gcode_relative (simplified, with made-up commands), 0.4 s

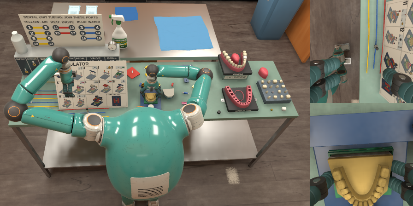R 397 -104 43, 0 -1 -100, -14 -99 1, 66, tips 0 -42 145, 12 43 147, -12 40 146. L 286 334 309, 0 0 -100, 99 -13 0, 53, tips 0 36 145, 12 -34 147, -12 -35 147. Base. Camera -619 120 1387, 57 -15 -81, -17 -98 6

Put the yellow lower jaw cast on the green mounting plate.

T1 G91 G1 X-0.1 Y0.1 Z2.4 A0.0 B0.0 C0.0 S78.3
T1 M100 (thumb) 0.0 -9.8 0.1
T1 M100 (index) 0.0 8.0 -0.7
T1 M100 (middle) 0.0 8.1 -0.7
